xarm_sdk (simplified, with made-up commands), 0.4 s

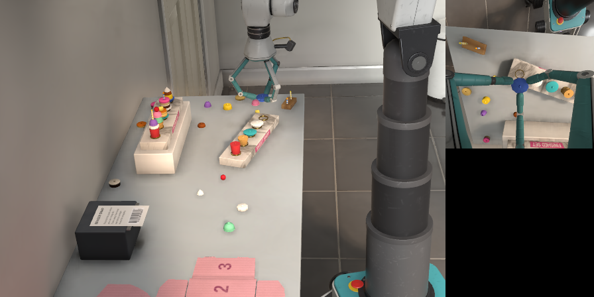R 265 -356 63, 0 0 -100, 66 75 0, 30, tips 0 -21 167, 19 10 167, -19 11 167. Base. Camera 590 1445 964, -10 -87 -49, -99 15 -8
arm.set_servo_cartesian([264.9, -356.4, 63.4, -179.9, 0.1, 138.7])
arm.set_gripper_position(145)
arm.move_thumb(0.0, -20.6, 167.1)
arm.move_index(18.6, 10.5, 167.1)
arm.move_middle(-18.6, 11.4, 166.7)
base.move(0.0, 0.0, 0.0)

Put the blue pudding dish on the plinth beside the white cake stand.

arm.set_servo_cartesian([264.5, -357.6, 47.0, -179.9, 0.1, 138.6])
arm.set_gripper_position(72)
arm.move_thumb(0.0, -18.6, 166.1)
arm.move_index(16.4, 9.1, 165.7)
arm.move_middle(-15.0, 9.2, 165.0)
